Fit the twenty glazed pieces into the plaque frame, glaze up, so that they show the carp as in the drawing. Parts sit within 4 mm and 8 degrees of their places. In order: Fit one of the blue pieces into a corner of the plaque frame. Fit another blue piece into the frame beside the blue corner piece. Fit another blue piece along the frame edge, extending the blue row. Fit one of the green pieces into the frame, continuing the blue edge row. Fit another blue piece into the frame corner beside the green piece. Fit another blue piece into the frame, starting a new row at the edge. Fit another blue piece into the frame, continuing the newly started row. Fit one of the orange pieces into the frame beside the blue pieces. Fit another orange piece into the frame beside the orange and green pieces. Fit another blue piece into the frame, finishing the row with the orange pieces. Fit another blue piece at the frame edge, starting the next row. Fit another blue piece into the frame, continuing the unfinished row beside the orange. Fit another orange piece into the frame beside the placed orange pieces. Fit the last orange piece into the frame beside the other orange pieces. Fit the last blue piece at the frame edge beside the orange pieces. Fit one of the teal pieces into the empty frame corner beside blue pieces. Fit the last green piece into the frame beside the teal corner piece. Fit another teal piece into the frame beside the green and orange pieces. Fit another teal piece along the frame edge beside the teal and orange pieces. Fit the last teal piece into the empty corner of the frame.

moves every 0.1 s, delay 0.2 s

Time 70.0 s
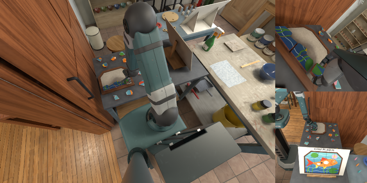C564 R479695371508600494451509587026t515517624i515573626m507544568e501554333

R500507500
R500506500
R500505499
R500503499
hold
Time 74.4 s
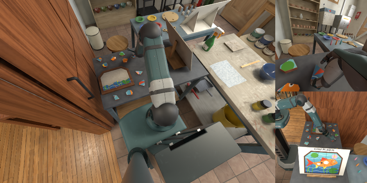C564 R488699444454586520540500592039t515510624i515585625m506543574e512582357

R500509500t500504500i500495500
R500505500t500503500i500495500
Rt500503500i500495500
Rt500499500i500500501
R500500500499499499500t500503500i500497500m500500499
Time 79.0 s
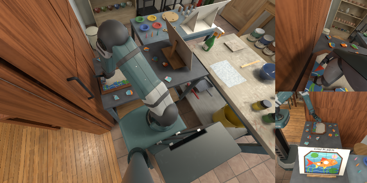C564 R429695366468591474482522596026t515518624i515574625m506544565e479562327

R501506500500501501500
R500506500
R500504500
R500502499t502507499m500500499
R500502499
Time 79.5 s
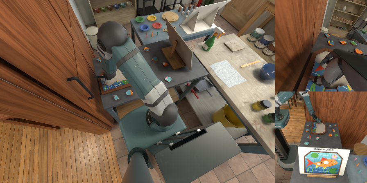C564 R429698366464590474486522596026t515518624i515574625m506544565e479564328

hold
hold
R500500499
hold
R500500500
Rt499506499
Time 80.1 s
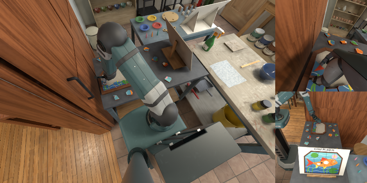C564 R429699366464590474486522596026t516518624i515574625m506544564e478565328

Rt500503500i501497500
Rt501500500i500501500
Rt501498500i500502500
Rt501496500i500504500
Rt500494500i500507500m500500503
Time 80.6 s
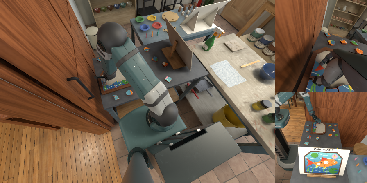C564 R429699366464590474486522596026t515518624i515574625m506544564e478565328

Ri500506500m500499506
Rt499498500i500503500m500500506
Ri500502500m500500506
Rm500500504
Ri500502500m500500503
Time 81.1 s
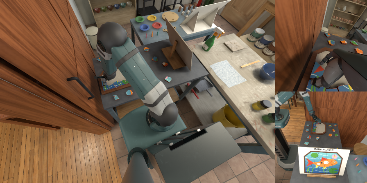C564 R429698366464590474486522596035t516512624i515581625m506544569e478565328

Rm500500502
hold
Ri500502500
R500500499
R500500498500499500500
R500500497
R500500496
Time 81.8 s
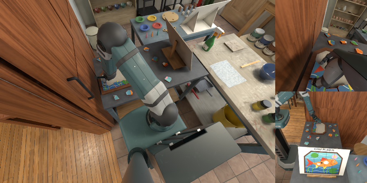C564 R429698365464590474486522596035t515512624i515582625m506544574e478564328

R500501496
R501501496
R501499497i500499500
R500497499
R499493501i500498500
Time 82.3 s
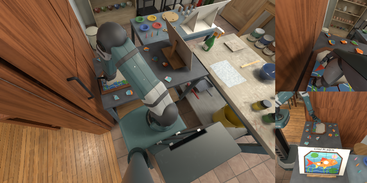C564 R429698364464590474485522596037t515512624i515584625m506544574e478564328

R499488501
R500489501
R500494500
hold
R500500500
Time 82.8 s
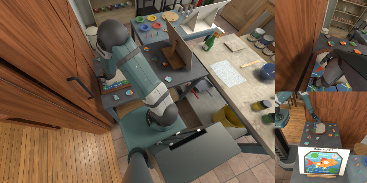C564 R429694364464590474485522596036t515512624i515582625m506544574e479561326

hold
hold
R496495519503493495500t500494500i500505500
R493491537506486491500
R492492545508484490500
R492495547509484491500
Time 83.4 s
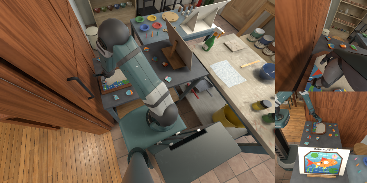C564 R428693370471592474479520596039t515510624i515584625m506544574e480561327

R493498547510483492500
R493499547511483492500
R493500546511483492500
R493502545512483493500
R493506544513483493500
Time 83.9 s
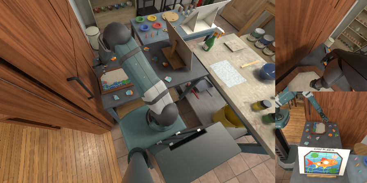C564 R424691395494599486452510587044t515507624i515587625m506544574e481568334

R495511540512485494500
R496516529509489496500
R498517517506494498500
R500510508
R500503502502499500500
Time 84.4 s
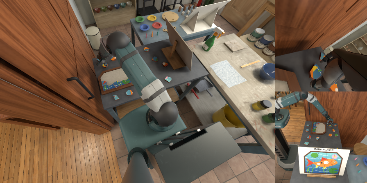C564 R421697415507600504432501573044t515507624i515587625m506544574e479582342

hold
R500500499500500500500
R500500500
hold
R501501500t500506500i500495500
R500504500
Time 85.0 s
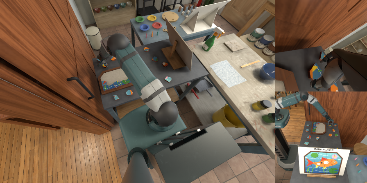C564 R421699416507600507430500572044t515507624i515587625m506544574e479585343

R500508501i500495500
R500510501t500504500i500495500
R500509501t500503500i500495500
R500505500t500503500i500495500
R500502500t500499500i500495500
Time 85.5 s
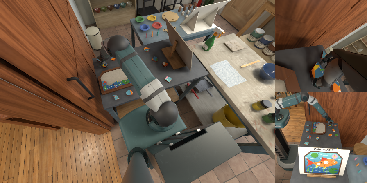C564 R421702417507600507431500572034t515513624i515580625m506544574e478588344

Rt500501500i500498500
R500500500499502501500t500503500i500497500m500500498
R501500501496510506500t500505500m500500497
R503500502492519511500i500496500m500500497
R504500502490523514500t501505500m500500497
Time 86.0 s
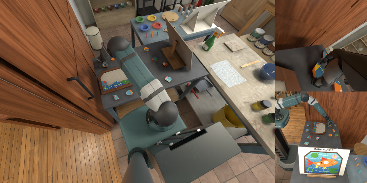C564 R421703417505600505433500574032t515513624i515577626m506544573e478589345

R504500502491524515500m500500497
R504501501493523516500
R504501500494523517500
R504501500495522519500
R504502500497521520500
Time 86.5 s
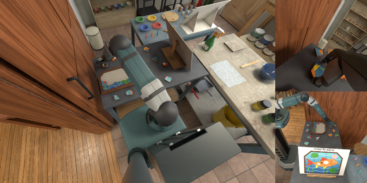C564 R422703417477597493470500595031t515514625i515577626m506544569e480588346

R505502499498520522500
R505502498499518521500
R503501499500510513500
R501501500500503505500
hold
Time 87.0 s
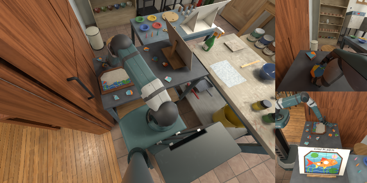C564 R423703417442581503506500600031t515515625i515577626m506544569e481588346

R500500500500500500500
Rt500503499
Rt500501500i500499500
R500498500t500499500i500501500
R500492500t500497500i500504500
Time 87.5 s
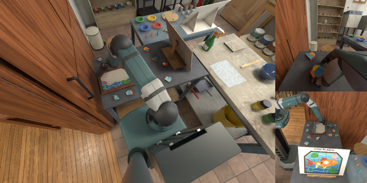C564 R423703417441580504508500600031t515515625i515577626m506544569e481589347

R499487500500498498500t500495500i500505500
R497488500500491488500t500494500i500508500m500500503
R496491501501482478500t500497500i500505500m500500504
R495494502503476474500m500500504
R495496501504473474500m500500503
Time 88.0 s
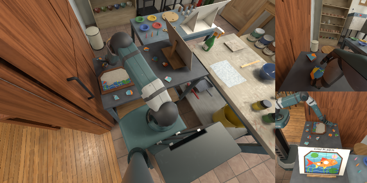C564 R422699417450587499498499600040t515509625i515584626m506544570e482585345

R495497500507471476500
R496498499509470479500
R496499498511470481500
R496500497513469482500
R497501496515469484500
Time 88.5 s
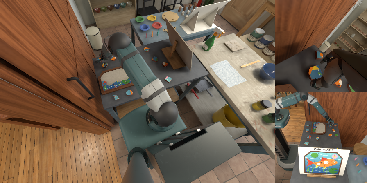C564 R422698417495600498447499585041t515509624i515585626m506544574e480585344

R498502496517470485500
R499502496520471487500
R499503495520474489500
R499502496513485493500
R500502499505495498500
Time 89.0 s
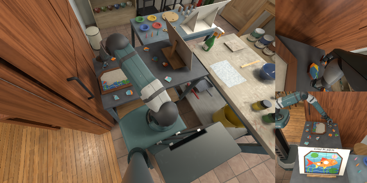C564 R421698416516593534410499543041t515509624i515585626m506544574e478584342

hold
R501500500
R500500500t500504500i500497500
R500504500500500500500
R500508500t500504500
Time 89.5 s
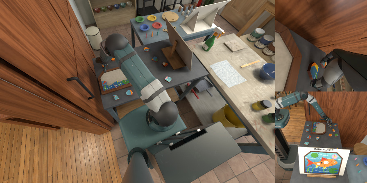C564 R421699416516589543406500535041t515509624i515585626m506544574e477584342

R500510500t500504500i500497500
R500509500i500496500
R500506500t500503500
Rt500503500i500495500
Rt500504500i500494500
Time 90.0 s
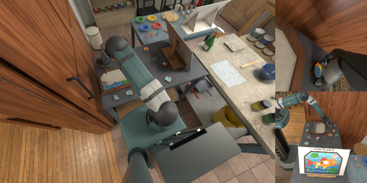C564 R421703416516589543406500535033t515514624i515581626m506544574e477587342

Rt500504500i500494500
Rt500504500
R500500500499501500500t501503500i501495499
R500499502492508503500i501494499m500500497
R501499504485517507500t501505499i501493499
R501499505483522510500t500506499m500500497
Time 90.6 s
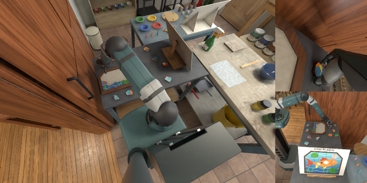C564 R421703416516589542406500535027t515517625i515575626m506544574e476587343

R501499504484524511500m500500497
R501499503486524512500
R502499503487524512500
R503499503488525513500
R504500502490525515500
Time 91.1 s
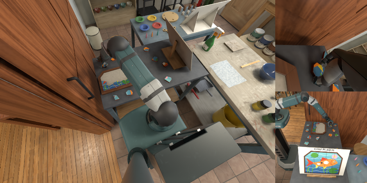C564 R421703417509599510427499569027t515517624i515574626m506544569e478589344

R504500501492524516500
R504500501493524517500
R504501501494524518500
R505501500495523519500
R505501499497522520500
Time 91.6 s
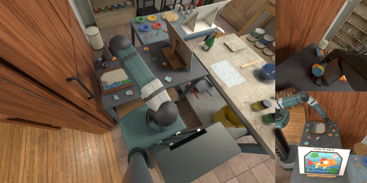C564 R422703417480598493466499594026t515517624i515574626m506544569e480588346

R505502499498520522500
R504503499500519524500t502504499i500495499m500500499
R504503498501516523500
R503502498501509515500
hold
